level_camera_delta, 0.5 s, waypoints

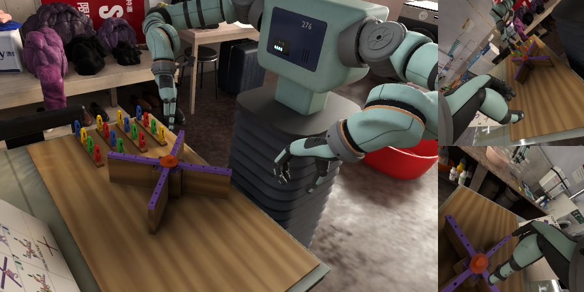R -90 440 774, 3 100 1, 14 0 -99, 60, tips 13 -10 103, 13 87 105, 5 37 63. L 174 363 446, 0 100 1, 85 1 -53, 31, tips 12 -18 104, 18 -61 105, 4 -62 105. Base. Camera 703, 5 55 83, 100 -9 0

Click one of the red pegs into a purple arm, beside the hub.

R459519567500541501474t500515501i500477501m500500500 L500500500t500500500i500501500m500500500 B500500500
